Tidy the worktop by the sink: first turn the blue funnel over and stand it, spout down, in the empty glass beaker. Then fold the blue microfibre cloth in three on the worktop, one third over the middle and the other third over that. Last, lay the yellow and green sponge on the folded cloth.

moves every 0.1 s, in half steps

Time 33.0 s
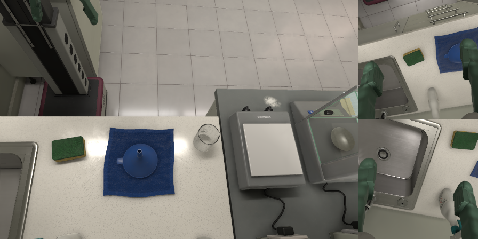C566 R390611289500600500600500505100e351574332 L452608348500600500600500506100e474546403

hold
hold
L496502495498496507500
L491504486495490517500
L487504475495484525500
L483504466492476535500
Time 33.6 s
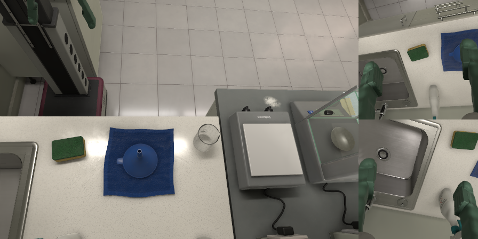C566 R389611289500600500600500505100e351574332 L451608345489599497599511512100e477549402

L484504457491468544500
L486500450490462553500
L492496443493456560500
L504494437495448568500
L519494431499442573500
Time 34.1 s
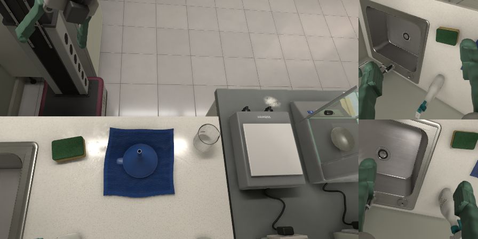C566 R390611289500600500600500505100e351574332 L448608330445581477568559544100e490568402

L536496431503440576500
L556504432506436579500e531618514
L575514438508434580500
L591528447513436581500
L602546458517438579500
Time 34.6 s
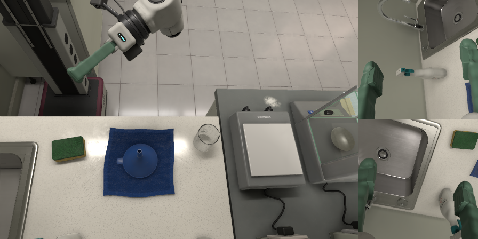C566 R390611289500600500600500505100e351574332 L466611313427532440479573565100e495599406

L604560470518440577500
L603574485518444572500
L596582499518450566500
L584584507515456558500
L568578511514462550500
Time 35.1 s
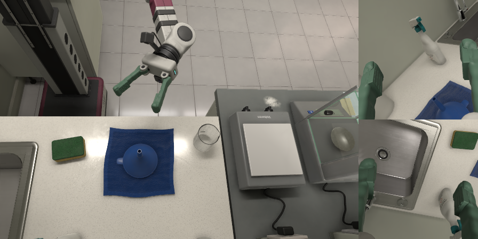C566 R390611289500600500600500505100e351574332 L492631310453503412415525546100e490624413

L552568515513470540500
L537552514509478529500
L522532509506486517500
L508514504
hold
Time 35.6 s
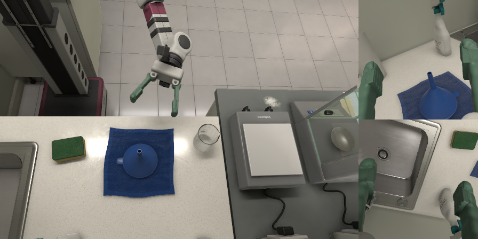C566 R390611289500600500600500505100e351574332 L502643313469500405405500531100e485632416

hold
L499498498500500500500
hold
L498502501
R500510500e500512500 L498510501e500510500
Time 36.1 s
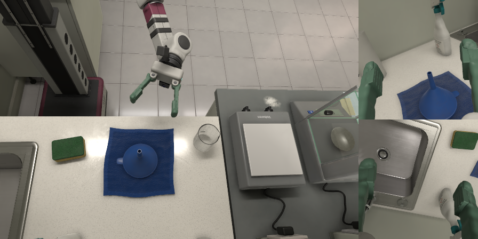C566 R390611289500600500600500505100e351574332 L502643313469500405405500531100e485632416

R498524501e500526500 L500524500e500524500
R498538501e499542498 L500536500e500538500
R500548500e498556494 L500548500e497546497
R500548500e498556494 L500548500e497546497
R500542500e499544498 L500542500e499542498
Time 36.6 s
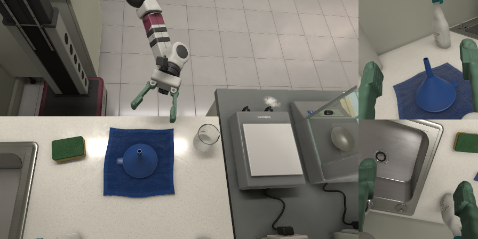C566 R390623289500600500600500505100e350586331 L502655313469500405405500531100e485642415

R498538501e500538500 L500536500e500538500
R499536503e500538500 L498536501e500538500
R498536501e500538500 L498536501e500538500
R500538500e500538500 L500538500e500538500
R500538500e500538500 L500538500e500538500
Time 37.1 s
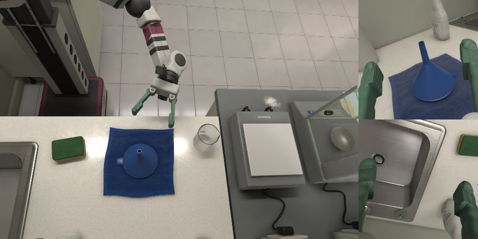C566 R390634289500600500600500505100e350597331 L502666313469500405405500531100e485653415

R500538500e500536500 L500536500e500538500
R498534501e501534502 L500534500e503536501
R498526501e503518508 L500526500e506530504
R498512501e502504506 L498512501
hold
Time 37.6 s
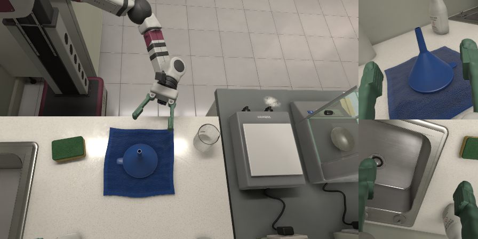C566 R389641289500600500600500505100e351603332 L502672313469500405405500531100e486661416

hold
R500502500
hold
L500502500500500500460
L497504491500500500460
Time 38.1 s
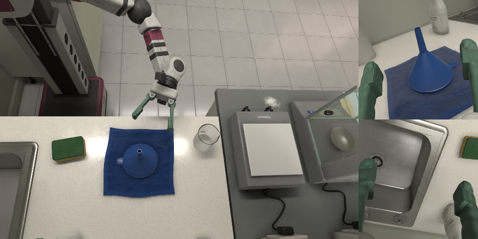C566 R390640289500600500600500505100e351603332 L501672313469500405405500531100e485661416

L492506477500500500460
L484514457
L479520437500500500460
L476520430500500500460
L478516434502500499461
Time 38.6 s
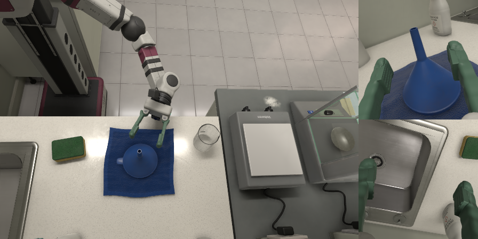C566 R390641289500600500600500505100e351603332 L496676298469499405405500531068e481669403

L480510446
L485504459
L490500474
L494498483
L497500491
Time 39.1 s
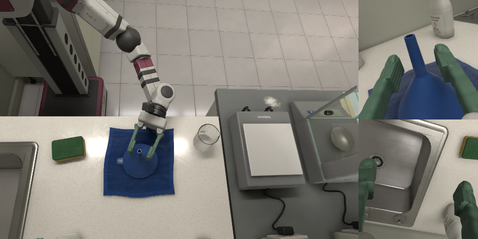C566 R390640289500600500600500505100e351603332 L493677289469500405405500531042e477672392

hold
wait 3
L501500502500500500464
hold
hold
hold
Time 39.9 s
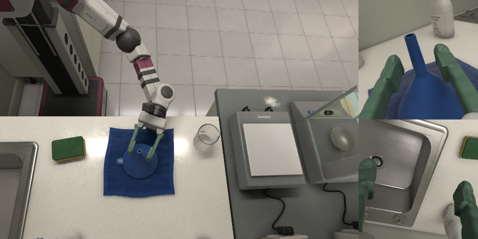C566 R390640289500600500600500506100e351603332 L493677289469500405405500531040e477672392

hold
hold
hold
hold
hold
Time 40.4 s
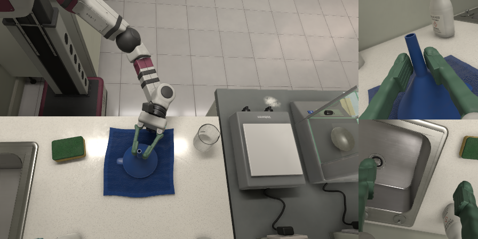C566 R390641289500600500600500505100e351603332 L493677289469500405405500531017e477672392

hold
L500498500
L498492501502502495500
L498486501505504490500
L498478505509506484500
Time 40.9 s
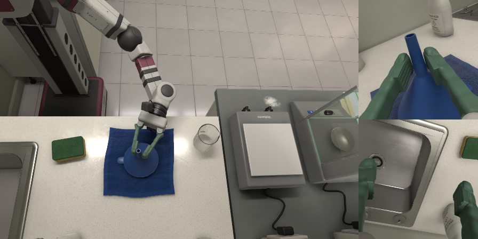C566 R390641289500600500600500505100e351603332 L493675289468504405406504533016e479671393

L496470508514508475500
L495472508517512470500
L495478510518512468500
L496484512518512468500
L496490512518512468500
